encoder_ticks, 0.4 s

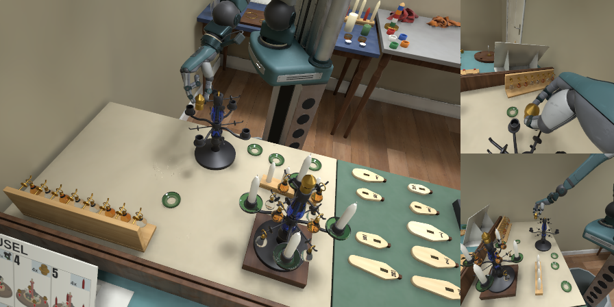R joints -42 9 127 -4 39, 430 378 286, -4 48 -88, 98 20 6, 12, tips 15 27 124, 16 65 126, 7 44 63. Torso joints 651. Base. Camera 539 1039 785, -21 -64 -73, -97 23 8
1570,2152,3492,1999,2496,12,15,27,124,16,65,126,7,44,63,651,0,0,2048

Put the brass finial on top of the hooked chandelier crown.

1552,1999,3556,2137,2477,0,18,41,121,18,51,122,7,45,62,651,0,0,2048
